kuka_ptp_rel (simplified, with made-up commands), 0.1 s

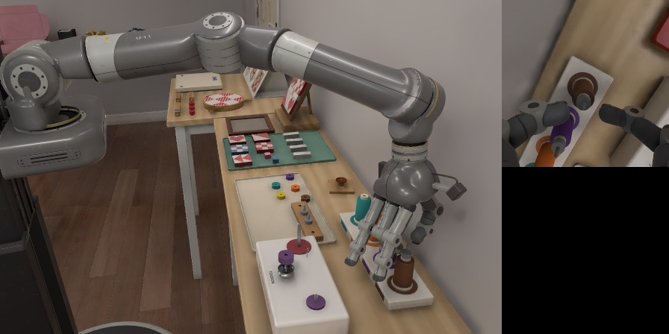R joints 9 81 -68 51 41 85 84, 687 -436 968, 2 -14 -99, -96 -28 2, 31, tips 0 -29 158, 30 105 171, 0 25 161, -30 111 168. Torso joints 872. Base. Camera 240 -997 1485, 23 86 -46, 96 -28 -4

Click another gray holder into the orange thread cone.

PTP_REL {A1 -2.62, A2 -2.01, A3 -0.25, A4 4.04, A5 -0.56, A6 -0.19, A7 -0.93}
GRIP(34.6)
SET_index({index_x 0.0, index_y 1.8, index_z -1.8})
